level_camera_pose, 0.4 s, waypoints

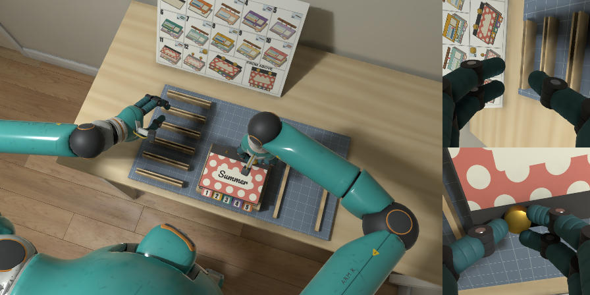R 91 934 266, 1 100 1, -90 0 43, 12, tips 0 -16 144, 12 17 147, -12 10 145. L -160 863 371, 53 64 56, -19 73 -66, 20, tips 0 19 146, 12 -18 147, -12 -18 147. Base. Camera 1839, 0 95 30, 100 0 0
R523733317501600501410500543012t500500500i500500500m500500500 L460716343553564556481573434020t500500500i500500500m500500500 B500500500

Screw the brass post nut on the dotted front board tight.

R522734316500600500403500478028t500491500i500508500m500512501 L460716343553564555481573434021t500501500
